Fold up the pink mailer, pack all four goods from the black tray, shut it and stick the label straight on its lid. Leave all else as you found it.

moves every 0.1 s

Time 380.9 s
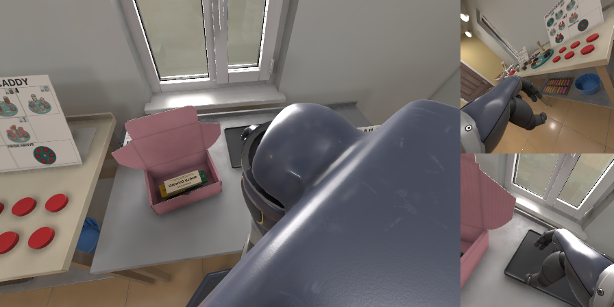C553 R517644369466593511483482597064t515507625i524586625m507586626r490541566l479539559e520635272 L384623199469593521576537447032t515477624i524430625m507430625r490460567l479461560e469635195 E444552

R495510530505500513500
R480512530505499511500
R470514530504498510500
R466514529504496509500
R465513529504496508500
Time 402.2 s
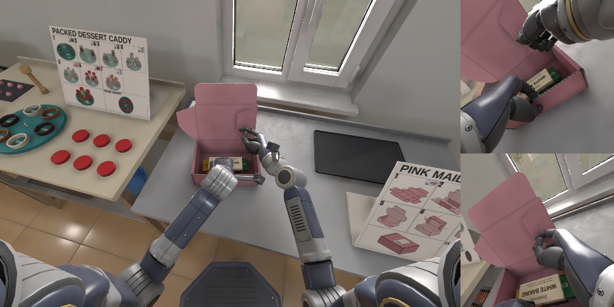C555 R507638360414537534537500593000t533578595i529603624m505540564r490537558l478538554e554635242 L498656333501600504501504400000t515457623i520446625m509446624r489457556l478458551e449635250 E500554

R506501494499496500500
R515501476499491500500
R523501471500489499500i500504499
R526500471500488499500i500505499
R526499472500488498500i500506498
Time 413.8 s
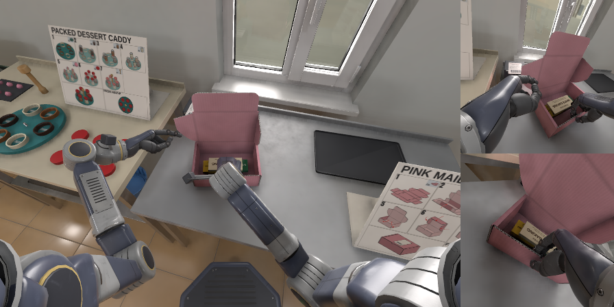C555 R495655332500600502499498600001t515538625i524554626m506554626r490540566l479539560e548634254 L453629342577564493484508402000t533421595i529390622m506460564r490463558l478463554e443632260 E500554

Rt501514494i498491497m499494496r500500498l500500499
R501501500t503527487i497484494m499487492r500500497l501500497
R501502500t505536479i496480490m498482488
R505502499t505535480m498484490r500500497l501501497 L501501502499500498500
R512502499t505536480i495481491m497484490r500500497 L500506507497501495500
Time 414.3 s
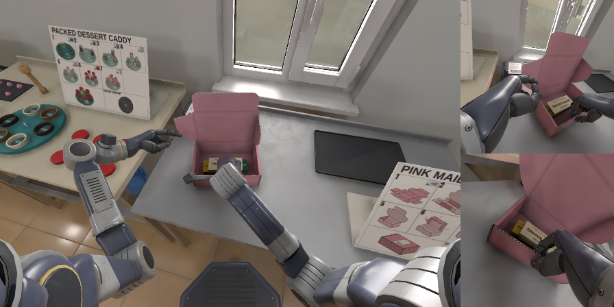C555 R495655332499600502499498600000t515541624i522552625m507552624r490540563l479539556e549634253 L453630343577563493484508402000t533421595i529390622m506460564r490463558l478463554e443632261 E500554

R519501500t505535480m498483490r500500497l501500498 L500509510496502492500
R521502500r500500497l500500498 L500510510496501492500
R520502499 L500510509496501492500
R520502498r500501497l500500498 L501509509496501492500
R521502498 L501509510496501492500
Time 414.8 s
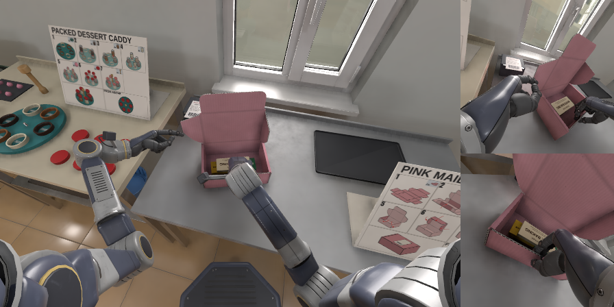C555 R505655333499600502498498600000t515540624i524551625m506553625r490540559l479540553e552635248 L453635348586549486482503402000t533421595i529390622m506460564r490463558l478463554e441631266 E500554

R521502499r500501498l500501498 L501509510496502492500
R516504499 L500507507497501494500
R509507499 L500503503
R504510498t506536480r499501499l500501499
R504513498 L501500499500500500500
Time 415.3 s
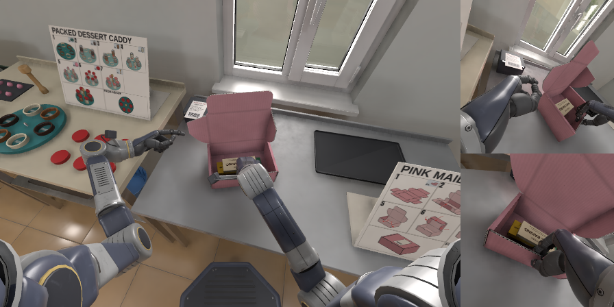C555 R511656333499600503498497600000t514540624i524551625m506553625r490541557l478541551e554635246 L453638352590541482481500402000t533421595i529390622m506460564r490463558l478463554e440629270 E500554

R504515498 L502500500
Rr500501499
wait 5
L501500501
hold
hold
hold
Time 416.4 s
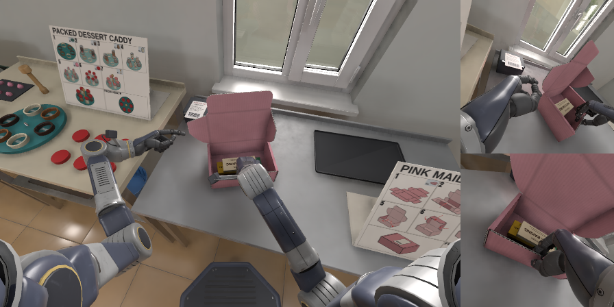C555 R511656334499600504498496600000t514540624i524550625m506553624r490543556l478541551e554635246 L453638352590540482480500402000t533421595i529390622m506460564r490463558l478463554e440629271 E500554

L497500489500493500500
L495500483500487500500
L501499502500489500500
L512499525500495500500
L527500524499498500500
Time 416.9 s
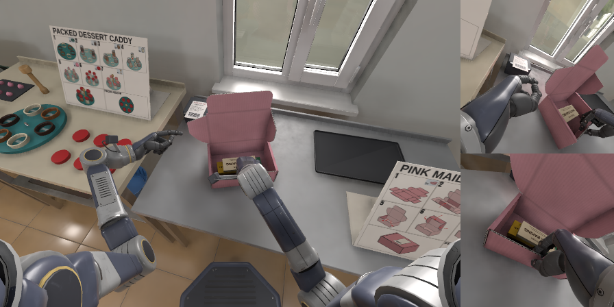C554 R511656334499600504498496600000t514540624i524550625m506553624r490543556l478541551e554635246 L453638354591540495495501400000t533422595i529390622m506460564r490463558l478463554e443631265 E500554

L537501509
L531502489500497500500
L521503475501493500500
L518503471500491500500
L522501474500490500500
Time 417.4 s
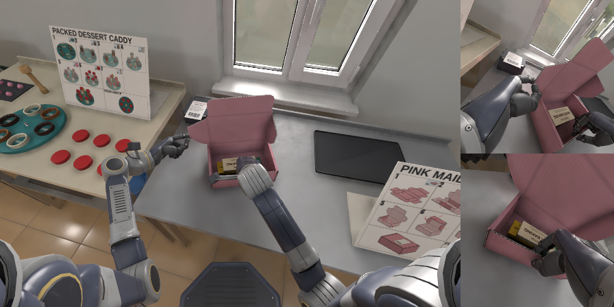C555 R511656334499600504498496600000t514540624i524550625m506553624r490543556l478541551e554635246 L468639348591540504504500400000t533422595i529389621m506460564r490463558l478463554e449635250 E500554

L527500479500489500500
L531500484500489500500
L535500491500489500500
L536501498500489500500i501505502
L536502505500490500500i501507503
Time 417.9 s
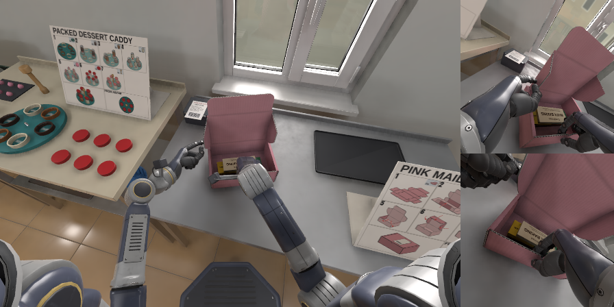C554 R511656334499600504499496600000t514540624i524551625m506553624r490543556l478541551e554635246 L483639342588541525528500404000t533422595i529387620m506460564r490463558l478463554e450633228 E500554

L533501513499490500500i501506502
L530501520499490500500i501506502
L526502525500491500500i501506502
L519501529500492501500
L513500530500492501500i500501500
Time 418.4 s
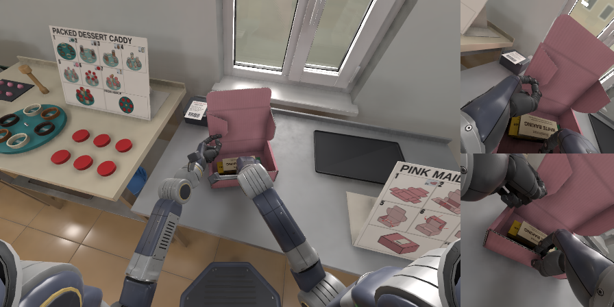C554 R511656334499600504498496600000t514540624i524551625m506553624r490543556l478541551e554635246 L496639353582541541545500411000t533422595i529395623m506460564r490463558l478463554e447635235 E500554

L507500526
L501500516i500498499
L495501495499504500500i500497499
L489502474499508500500
L482502466499510500500i500494498
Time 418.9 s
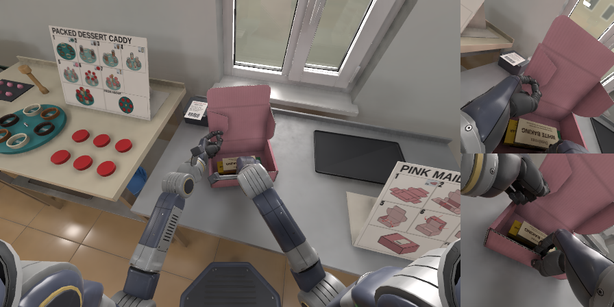C555 R510656334498600504498496600000t514540624i524551625m506553624r490543556l478541551e553635246 L495639354582541540544500410000t533422595i528397623m506460564r490463558l478463554e448635235 E500554

L479501466500512500500i500494498
L478499467500512502500i500494498
L477497467499511504500
L477496467499509505500i500498500
L479496469499509506500
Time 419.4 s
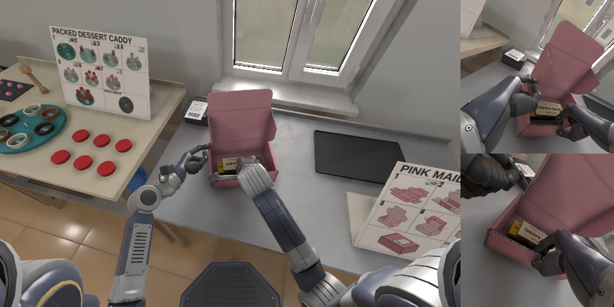C555 R511656334499600504499496600000t514540624i524551625m506553624r490543556l478541551e554635246 L483638335586545524526500404000t533422595i529390621m506460564r490463558l478463554e450632222 E500554

L485498480501511509500
L491500491504513512500i500501500
L493501497505514513500
L494502498505514513500
L494502497505513513500
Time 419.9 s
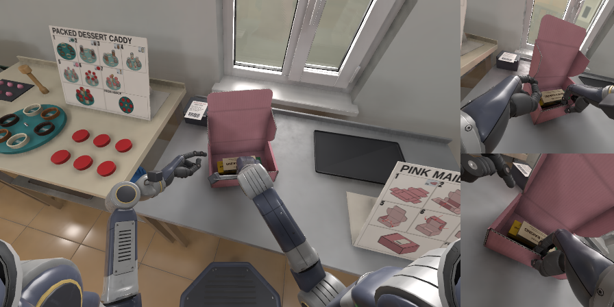C555 R511656334499600504499496600000t514540624i524551625m506553624r490543556l478541551e554635246 L477639328578562508502510400000t533422595i529390621m506460564r490463558l478463554e451633226 E500554

L494501497504513513500
L495501498504513513500
L494502498505513513500
L495502497505513513500
L495502497505513513500
